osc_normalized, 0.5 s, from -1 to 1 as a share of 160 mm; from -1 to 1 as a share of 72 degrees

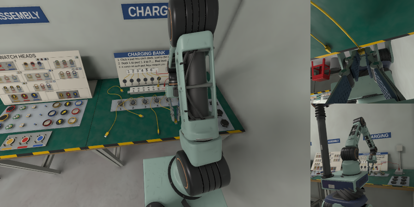R 314 -26 81, -66 1 -75, 0 -100 -1, 14. Base. Camera -6 127 651, 60 -7 -79, -11 -99 0

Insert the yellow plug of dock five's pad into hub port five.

[0.508, 0.166, 0.457, 0.005, -0.346, -0.010, 1.00, 0.000, 0.000, 0.000]
